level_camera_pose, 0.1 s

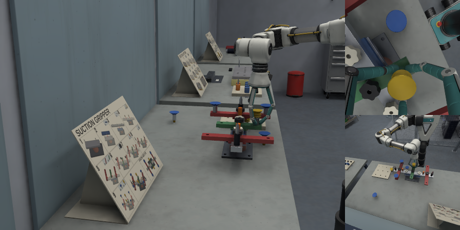R 336 474 1566, 0 100 -1, 34 -1 -94, 13, tips 0 -13 197, 10 5 197, -11 7 197. Base. Camera 603, 0 27 96, 100 0 0
R584619641500600499534499406013t500500500i500500500m500500500 B500500500

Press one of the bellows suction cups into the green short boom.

R584619642500600499534499406024t500524491i470483486m530482485
